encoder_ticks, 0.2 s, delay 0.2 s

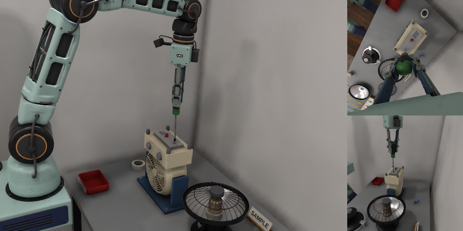R joints 9 14 20 88 -4 79 -131, 491 57 391, -1 2 -100, 63 78 1, 30. Torso joints 349. Base. Camera -111 -945 841, 47 79 -40, 87 -48 7
2155,2209,2271,3048,2005,2949,559,30,349,0,0,2048

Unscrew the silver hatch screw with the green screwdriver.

2173,2215,2295,3051,1995,2947,374,21,349,0,0,2048
